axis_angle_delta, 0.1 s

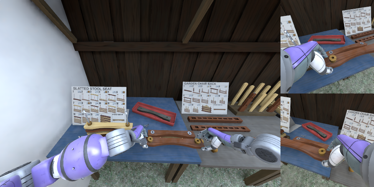R 373 -299 975, 1 45 -89, 100 -1 0, 22, tips 16 22 124, 16 73 125, 6 45 63, -10 43 56. L 376 -17 975, 0 -45 -89, -100 1 0, 23, tips 15 -20 124, 16 -71 125, 6 -45 63, -10 -43 56. Base. Head 2 33. Camera 100 3 1449, 84 3 -55, 4 -100 0

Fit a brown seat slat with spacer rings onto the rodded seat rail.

right position: 0.0 1.4 5.3; rotation: 0.85 0.31 0.43 0.4; gripper: 0.7; thumb: 0.2 2.1 -0.5; index: 0.2 -2.1 -0.5; middle: 0.0 0.0 0.0; ring: 0.0 -0.1 0.0
left position: 0.1 1.3 5.3; rotation: 0.22 0.80 -0.56 0.2; gripper: 0.8; thumb: 0.2 -2.3 -0.6; index: 0.2 2.2 -0.6; middle: 0.0 0.1 0.1; ring: 0.0 0.0 0.0
base: 0.0 0.0 0.0
